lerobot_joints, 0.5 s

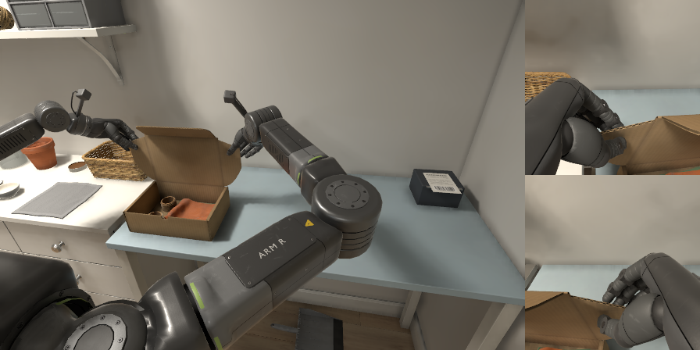R joints 108 47 -89 85 88 -44 66, 670 -160 209, 13 67 -73, 98 -18 0, 12, tips 15 32 124, 21 60 125, 4 57 126, -13 58 122, -27 59 109. L joints 96 46 -70 84 80 -53 63, 671 161 208, 12 -67 -73, -99 -17 -1, 4, tips 15 -36 125, 21 -53 126, 4 -57 125, -12 -56 122, -28 -59 110. Torso joints 187. Base. Camera -64 -411 567, 84 19 -50, 20 -98 -4
{"right_j1.pos": 107.9, "right_j2.pos": 47.3, "right_j3.pos": -88.6, "right_j4.pos": 84.7, "right_j5.pos": 88.0, "right_j6.pos": -44.2, "right_j7.pos": 66.0, "right_grip.pos": 12, "right_thumb_x.pos": 15.2, "right_thumb_y.pos": 31.6, "right_thumb_z.pos": 124.2, "right_index_x.pos": 20.6, "right_index_y.pos": 60.3, "right_index_z.pos": 125.1, "right_middle_x.pos": 3.8, "right_middle_y.pos": 56.6, "right_middle_z.pos": 125.5, "right_ring_x.pos": -12.6, "right_ring_y.pos": 58.0, "right_ring_z.pos": 121.9, "right_little_x.pos": -27.3, "right_little_y.pos": 59.1, "right_little_z.pos": 109.2, "left_j1.pos": 95.8, "left_j2.pos": 45.6, "left_j3.pos": -70.0, "left_j4.pos": 84.0, "left_j5.pos": 80.3, "left_j6.pos": -52.9, "left_j7.pos": 62.8, "left_grip.pos": 5, "left_thumb_x.pos": 15.0, "left_thumb_y.pos": -35.7, "left_thumb_z.pos": 124.7, "left_index_x.pos": 20.8, "left_index_y.pos": -53.2, "left_index_z.pos": 125.9, "left_middle_x.pos": 3.5, "left_middle_y.pos": -57.2, "left_middle_z.pos": 125.4, "left_ring_x.pos": -12.4, "left_ring_y.pos": -56.1, "left_ring_z.pos": 122.2, "left_little_x.pos": -27.9, "left_little_y.pos": -59.3, "left_little_z.pos": 109.6, "t1.pos": 187.0, "forward.pos": 0.0, "left.pos": 0.0, "turn_left.pos": 0.0}

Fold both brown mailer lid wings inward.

{"right_j1.pos": 107.9, "right_j2.pos": 47.3, "right_j3.pos": -88.6, "right_j4.pos": 84.7, "right_j5.pos": 88.0, "right_j6.pos": -44.2, "right_j7.pos": 66.1, "right_grip.pos": 1, "right_thumb_x.pos": 15.2, "right_thumb_y.pos": 33.3, "right_thumb_z.pos": 124.4, "right_index_x.pos": 20.6, "right_index_y.pos": 51.7, "right_index_z.pos": 125.2, "right_middle_x.pos": 3.8, "right_middle_y.pos": 50.6, "right_middle_z.pos": 125.6, "right_ring_x.pos": -12.7, "right_ring_y.pos": 56.3, "right_ring_z.pos": 121.1, "right_little_x.pos": -27.3, "right_little_y.pos": 52.5, "right_little_z.pos": 109.2, "left_j1.pos": 95.8, "left_j2.pos": 45.6, "left_j3.pos": -70.0, "left_j4.pos": 84.0, "left_j5.pos": 80.3, "left_j6.pos": -52.9, "left_j7.pos": 62.8, "left_grip.pos": 0, "left_thumb_x.pos": 15.9, "left_thumb_y.pos": -50.7, "left_thumb_z.pos": 120.1, "left_index_x.pos": 19.9, "left_index_y.pos": -44.3, "left_index_z.pos": 122.7, "left_middle_x.pos": 4.4, "left_middle_y.pos": -52.2, "left_middle_z.pos": 123.7, "left_ring_x.pos": -12.6, "left_ring_y.pos": -53.4, "left_ring_z.pos": 120.8, "left_little_x.pos": -27.0, "left_little_y.pos": -49.5, "left_little_z.pos": 108.7, "t1.pos": 187.0, "forward.pos": 0.0, "left.pos": 0.0, "turn_left.pos": 0.0}
